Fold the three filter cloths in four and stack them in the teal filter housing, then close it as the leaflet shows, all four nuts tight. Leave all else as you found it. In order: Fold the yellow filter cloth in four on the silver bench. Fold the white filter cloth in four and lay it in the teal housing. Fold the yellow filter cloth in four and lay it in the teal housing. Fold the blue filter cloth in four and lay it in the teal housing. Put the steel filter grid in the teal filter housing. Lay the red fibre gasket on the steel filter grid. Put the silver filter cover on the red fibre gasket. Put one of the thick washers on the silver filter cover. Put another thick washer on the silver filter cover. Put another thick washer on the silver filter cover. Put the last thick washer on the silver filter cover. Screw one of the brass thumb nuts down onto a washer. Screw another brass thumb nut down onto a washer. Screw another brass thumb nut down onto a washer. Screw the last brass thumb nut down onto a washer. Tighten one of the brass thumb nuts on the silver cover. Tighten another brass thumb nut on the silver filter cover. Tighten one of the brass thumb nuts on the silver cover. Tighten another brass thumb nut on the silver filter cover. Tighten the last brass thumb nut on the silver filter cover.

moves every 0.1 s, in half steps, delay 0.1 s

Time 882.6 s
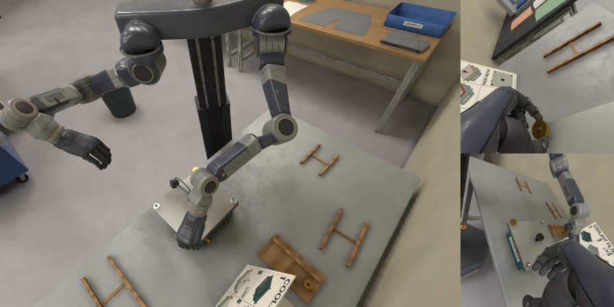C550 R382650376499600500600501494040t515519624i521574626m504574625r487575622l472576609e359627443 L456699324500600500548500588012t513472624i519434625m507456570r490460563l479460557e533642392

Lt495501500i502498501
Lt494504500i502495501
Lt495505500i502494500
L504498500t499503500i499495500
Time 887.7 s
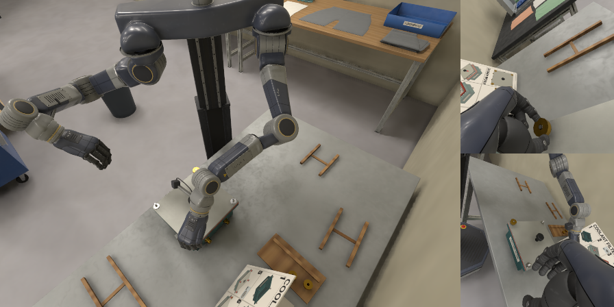C550 R382650375499600500600501494040t515519624i521574626m504574625r487575622l472576609e359627444 L457699324500600500548500588010t516470624i515434625m506457570r491460563l479461556e534642392

Lt504459479m500500497r500500497l500500498
hold
Lm500500497r500500497l500500498
hold
Lm500500497r499499498l500499498
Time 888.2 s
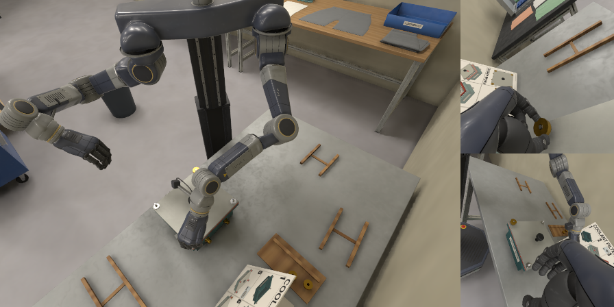C550 R382650376499600500600501494040t515519624i521574626m504574625r487575622l472576609e359627444 L457699324500600500548500588010t516470624i515434625m506456567r491460560l479461554e534642392

hold
hold
L502498502500506500500m500499499r500499499l500499499
L502498502500510500500
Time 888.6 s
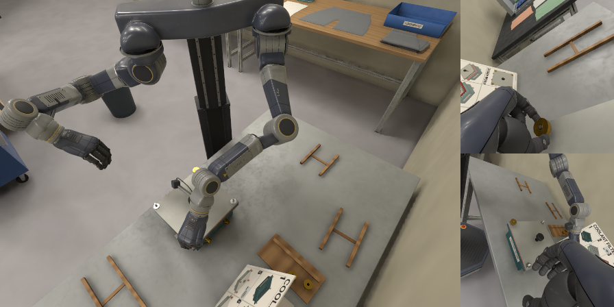C550 R382650376499600500600501494040t515519624i521574626m504574625r487575622l472576609e359627443 L457699324500600500548500588010t516470624i515434625m506456564r490459557l479460552e534642392

L502498502500512500500
L500498502500512500500t503459479r500498499l500499500
L500498502500512500500
L500498502500512502500
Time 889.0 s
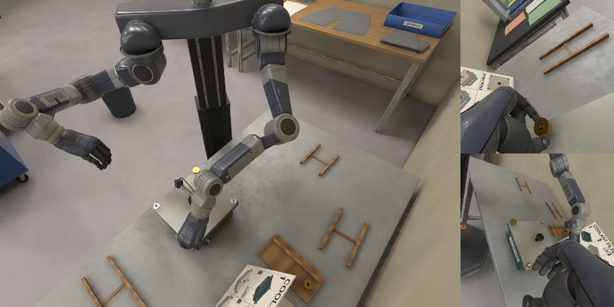C550 R382650375499600500600501494040t515519624i521574626m504574625r487575622l472576609e359627443 L457699324500600500555500583011t516470624i515434625m506455563r490458556l478458551e535641392

L496498506500512502500
L494496508500512500500t510464481m500499500
L494496508500512500500
L494496508500514502500
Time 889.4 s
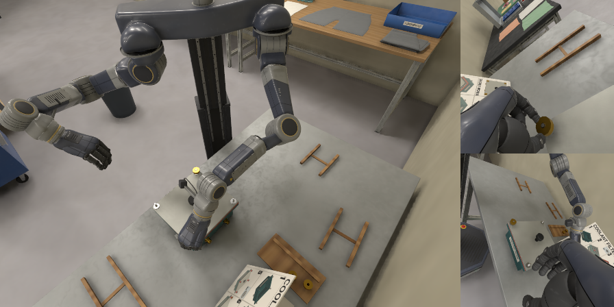C550 R383650375499600500600501494040t515519624i521574626m504574625r487575622l472576609e359627444 L458699323500600500561500579006t511466622i515436625m506455563r490457556l478458551e536641392

L494498508500514502500
L492498508500512500500
L492496510500512500500
L492496510500514502500
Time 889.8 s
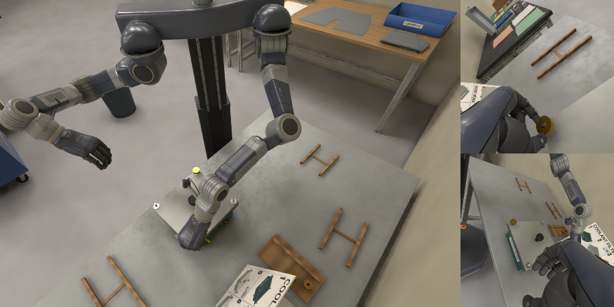C550 R383650375499600500600501494040t515519624i521574626m504574625r487575622l472576609e359627444 L458699323501600500569500573006t513467623i515436625m506455563r490457556l478458551e536641391

L492498508502514502500
L490498510502512502500
L490496510500508500500
hold
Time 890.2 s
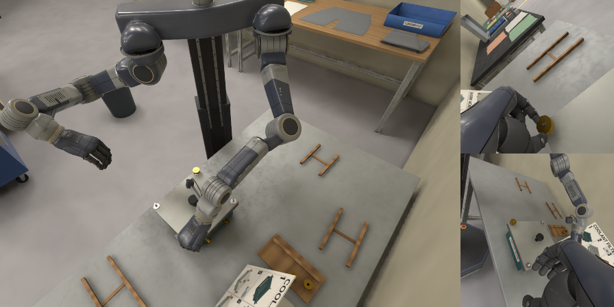C550 R383650375499600500600501494040t515519624i521574626m504574625r487575622l472576609e359627444 L458699322500600500574500568006t514467623i515436625m506455563r490457556l478458551e536641391

hold
L488498512
L489498514500504502500
L487498517
L483498525504504502500t511471484i509539478
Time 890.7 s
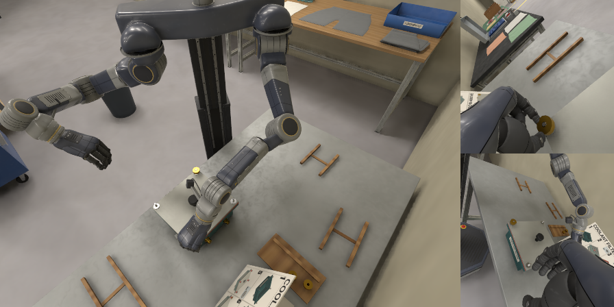C550 R382650375499600500600501494040t515519624i521574626m504574625r487575622l472576609e359627444 L458699321500600499575501567000t509458619i516440624m506455563r490457556l478458551e536640391

L489500530504504500500t507484491i508536478
L489500532t508483490i508536478
L489500532502506500500t508482490i508537477
L487500535
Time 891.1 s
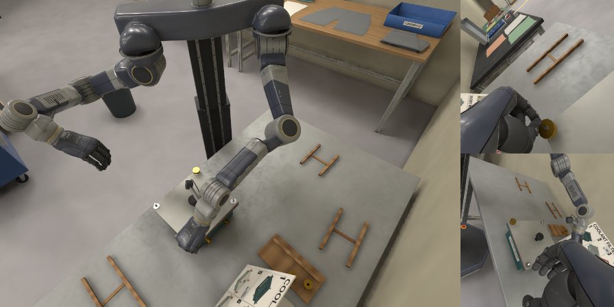C550 R382650375499600500600501494040t515519624i521574626m504574625r487575622l472576609e359627444 L457699321500600499575501566000t511445615i516443624m506455563r490457556l478458551e535640391

Lt509482489i509539476
L491502532504504500500i509541475
L493504530m500501500
hold
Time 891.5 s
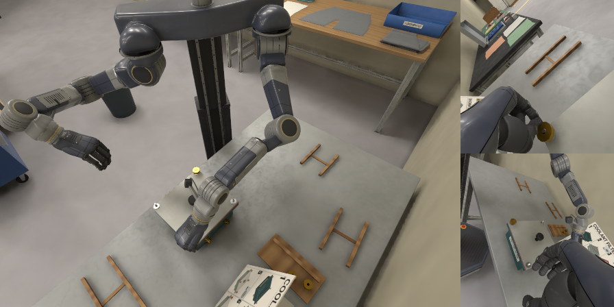C550 R382650375499600500600501494040t515519624i521574626m504574625r487575622l472576609e359627444 L455698322500600499576501565000t511443615i516441625m506454563r490457556l478458551e535640391

hold
Lt504521510i500499501m500502502r500501502l501501502
L506496502498500500500t504515510m500502512r500503510l501503509
Lm500502511
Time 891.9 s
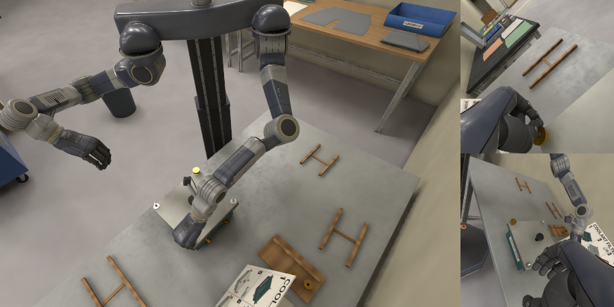C550 R382650376499600500600501494040t515519624i521574626m504574625r487575622l472576609e359627444 L453698325499600499577501564000t510444616i517443625m506455563r490457556l478458551e535641391

Lt502511506i499498500
Lt502499499i503517495m500500501r500500501l500500501
Lt503483490i506534484m500500497r500499498l500500498
L506506504t502481488i506534483m500500498r500500498
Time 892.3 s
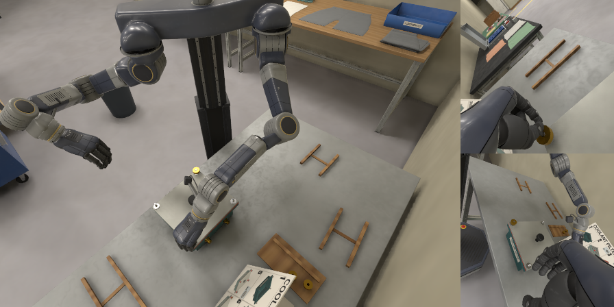C550 R383650376499600500600501494040t515519624i521574626m504574625r487575622l472576609e359627443 L455697323498600498577503564000t516449621i516439626m506457574r490460566l479461560e535640391

L506496506502498498500t500496496i502517492
L506490504502496498500t499522503i500493500m500500502r500500501l500500501
L504490504500494498500t499536503i499478501r500500502l500500502
L502492504500492500500t499533503i499477502m500500502
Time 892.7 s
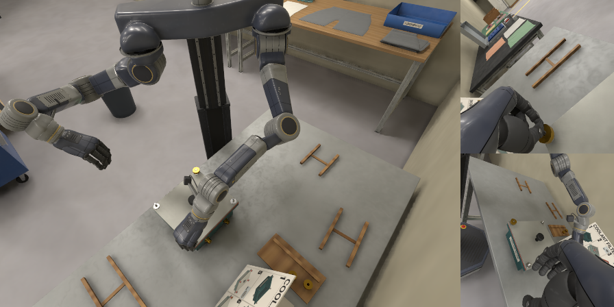C550 R382650375499600500600501494040t515519624i521574626m504574625r487575622l472576609e359627443 L455696323499600499576501565000t516454620i517443624m506457572r490460564l479461558e535640391

L502494504500488500500t500519501i499484501
L502496504500482500500t500506500i499495500r500500501
L502498504502480500500i499499500
L502498506502476500500i500501499
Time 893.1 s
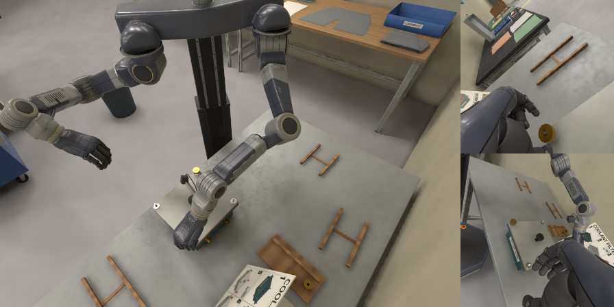C550 R382650375499600500600501494040t515519624i521574626m504574625r487575622l472576609e359627444 L455695323500600499571501571032t515485624i515421626m506457574r490460566l478461560e535640391

L504498506502472498500
L504498506502470498500t500499501
L504498506502466500500
L504498504500468500500
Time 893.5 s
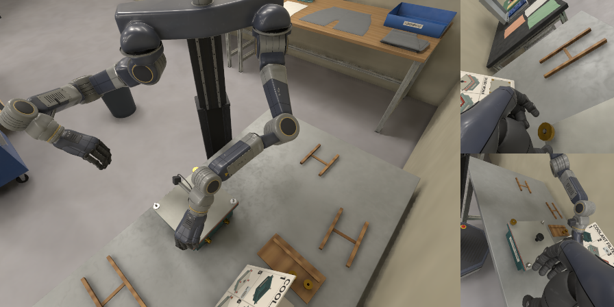C550 R382650375499600500600501494040t515519624i521574626m504574625r487575622l472576609e359627443 L456695324500600501554499584032t515486624i515421626m506457574r490460566l478461560e534641391

L502498504500480498500t500499500i500501500
Le496492494
L502500502500500500500
hold
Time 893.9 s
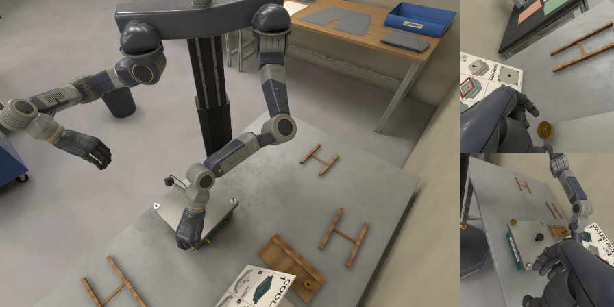C550 R382650376499600500600501494040t515519624i521574626m504574625r487575622l472576609e359627443 L456695324501600501539499592030t515484624i515422625m506457574r490460566l479461560e533641391

hold
hold
Lt500504501i501494501m499500507
Lt500514501i503485501m499494525
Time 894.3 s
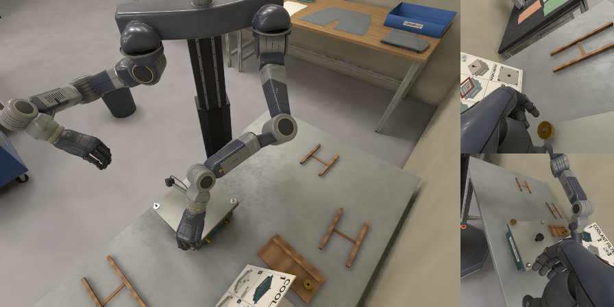C550 R382650375499600500600501494040t515519624i521574626m504574625r487575622l472576609e359627443 L456695324501600501540499592030t515484624i515422626m506457574r490460566l479461560e533641391

Lt500522500i505477499m499470544
Lt500523498i506481498m501448541
Li503493499m503448525
Li503495499m500464506
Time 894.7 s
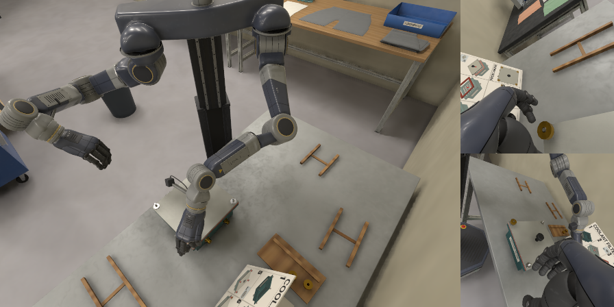C550 R382650375499600500600501494040t515519624i521574626m504574625r487575622l472576609e359627443 L456695324501600501540499592086t515509624i522397625m506419624r490460566l479461560e533641391

Lm500483500
hold
Lt500495501i500509501m500507499
Lt500489501i500512501m500512500
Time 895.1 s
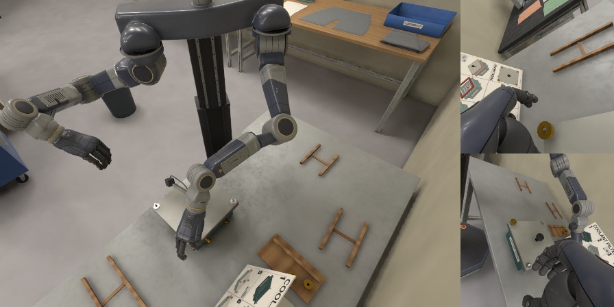C550 R382650376499600500600501494040t515519624i521574626m504574625r487575622l472576609e359627443 L456695324501600501540499592096t515512623i524394624m506394625r490460566l479461560e533641391

L500500504t500485501i500513500m500512500
L500504504498500500500t500487500i500511500m500512500
L500506504t500488500i500512500m500512500
L500506504t500487500i500513500m500512500
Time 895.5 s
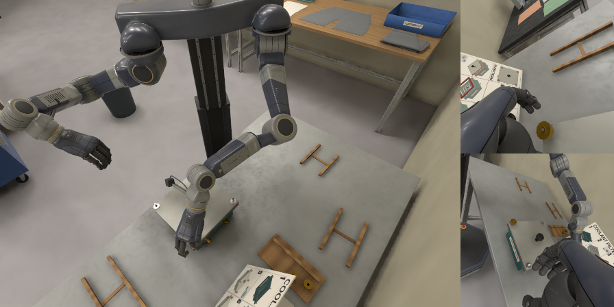C550 R382650375499600500600501494040t515519624i521574626m504574625r487575622l472576609e359627443 L456696324501600501540499592069t515495624i524412625m506411625r490460566l479461560e533641391

L500506504t500497500i500502500m500504500
L500506502498500502500t501485499i499505500m500506499r500500498l500500499
L500506502t500497500i500504500m500505500r499500500l501500500
L502506502t500497500
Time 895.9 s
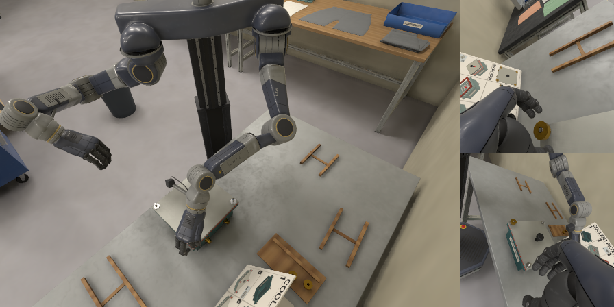C550 R382650375499600500600501494040t515519624i521574626m504574625r487575622l472576609e359627443 L455697324500600500540500592047t515483624i523420625m506420625r490460565l478461559e533642392

L502506504t500490498i500507499m500506499r500499500l500500499
L502504504t500501500i500501500m500501500r501500500l500500499
L502504502t500502500l500500501
L502504502r500500501l500500501
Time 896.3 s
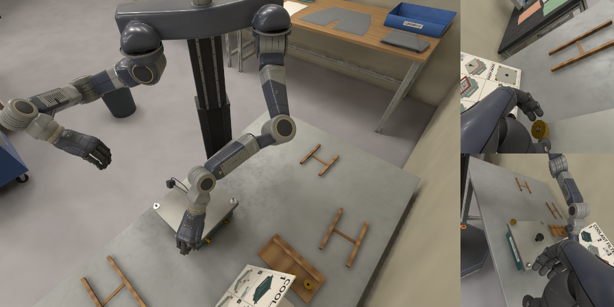C550 R382650375499600500600501494040t515519624i521574626m504574625r487575622l472576609e359627443 L456699324500600500540500592039t515479624i524426625m506425625r490460566l479461559e533642392

hold
hold
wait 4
L504498500500502500500
L506500500
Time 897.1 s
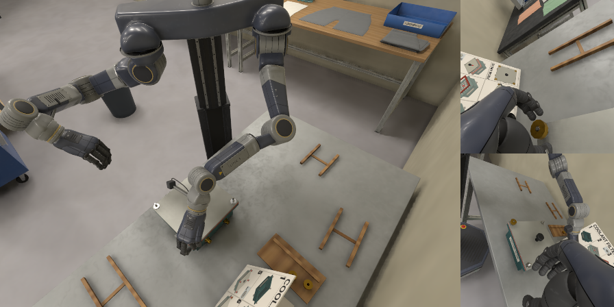C550 R382650375499600500600501494040t515519624i521574626m504574625r487575622l472576609e359627443 L456699324500600500540500592043t515482624i524424625m506424625r490460566l478461560e532643392

hold
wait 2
Lt500495500i500505500m500505500
L502498502
Lt500495500i500505500m500505500
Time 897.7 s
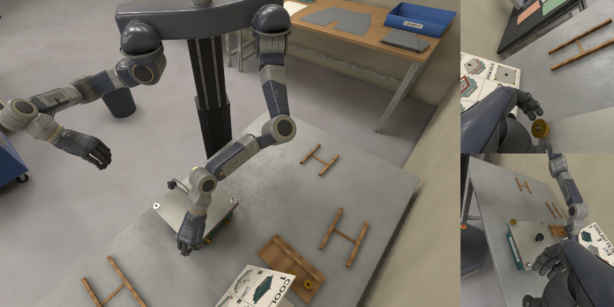C550 R382650376499600500600501494040t515519624i521574626m504574625r487575622l472576609e359627443 L456700324500600500541500591042t515482624i524425625m506425625r490460566l478461560e533643392

Lt500496500i500505500m500505500
Lt500497500i500505500m500505500
Lt500497500i500505500m500505500
Lt500497500i500505500m500505500
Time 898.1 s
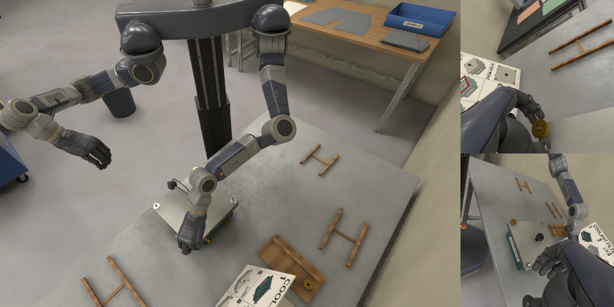C550 R382650375499600500600501494040t515519624i521574626m504574625r487575622l472576609e359627443 L456700324500600500541500591029t515476624i524432625m506432625r490460566l478461560e533643392

Lt500497500i500501500m500505500
Lt500496500m500499500
Lt500494499i499505499m500503499r500500499
Lt501480494i498513496m499510495r500500497l501500498
Lt503469487i497519493m499517492
